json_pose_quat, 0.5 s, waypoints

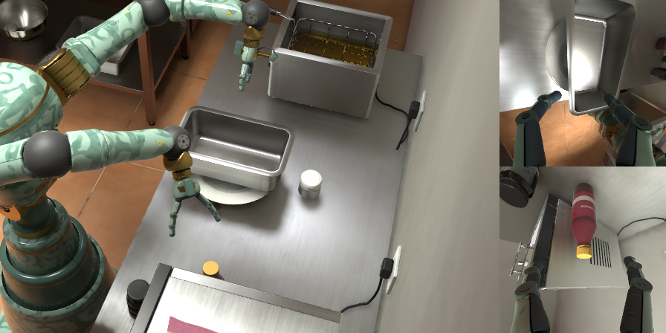R 485 8 239, 53 -44 -73, 60 80 -4, 83, tips 0 -50 96, 0 49 97. L 374 429 227, 7 -36 -93, 18 -91 37, 45, tips 0 29 97, 0 -28 97. Camera 885 -629 1365, -26 57 -78, 88 47 5
{"right": {"position": [0.485, 0.008, 0.239], "rotation": [0.343, 0.287, 0.884, -0.136], "gripper": 0.083, "thumb": [0.000, -0.050, 0.096], "index": [0.000, 0.049, 0.097]}, "left": {"position": [0.374, 0.429, 0.227], "rotation": [0.185, 0.978, 0.094, 0.019], "gripper": 0.045, "thumb": [0.000, 0.029, 0.097], "index": [0.000, -0.028, 0.097]}}

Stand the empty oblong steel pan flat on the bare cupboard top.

{"right": {"position": [0.513, -0.005, 0.176], "rotation": [0.393, 0.333, 0.843, -0.156]}, "left": {"position": [0.378, 0.423, 0.159], "rotation": [0.205, 0.973, 0.103, 0.022], "gripper": 0.046, "thumb": [0.000, 0.028, 0.097]}}
